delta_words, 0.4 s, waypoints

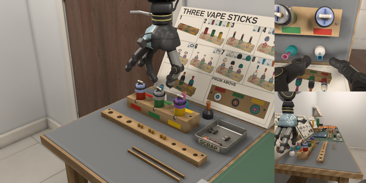R 66 373 912, 0 100 0, -70 0 71, 40, tips 0 -33 176, 30 125 157, 0 31 178, -30 125 157. Camera 448, -1 42 91, 100 3 0

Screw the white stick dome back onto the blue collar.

R left 2 down 48 near 2 close 1t500500500i500500501m500499500r500501499
